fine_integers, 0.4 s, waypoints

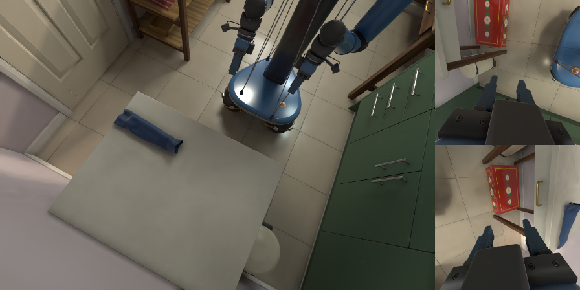R 434 -186 830, 57 5 -82, 82 7 57, 60. L 391 67 836, 38 -3 -93, -92 8 -38, 40. Base. Camera 978 -50 1521, -30 -6 -95, -45 89 8
43422,-18575,82987,17948,19682,6211,5984,39133,6713,83601,-19313,20949,-4128,4014,0,0,0

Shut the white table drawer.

done
